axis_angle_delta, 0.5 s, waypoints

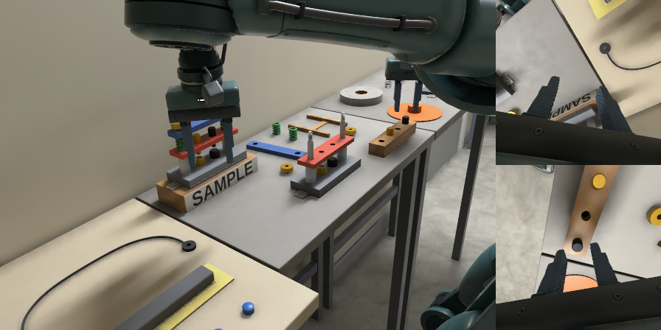R 338 -296 76, 0 0 -100, 87 49 0, 33. L 430 289 152, 0 0 -100, 71 71 0, 51. Base. Camera -59 717 456, 61 -65 -45, -75 -66 -7

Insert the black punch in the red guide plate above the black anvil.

right position: -0.1 -0.2 -3.1; rotation: 0.55 -0.23 -0.80 0.1; gripper: 3.4
left position: 0.0 0.0 0.0
base: 0.0 0.0 0.0
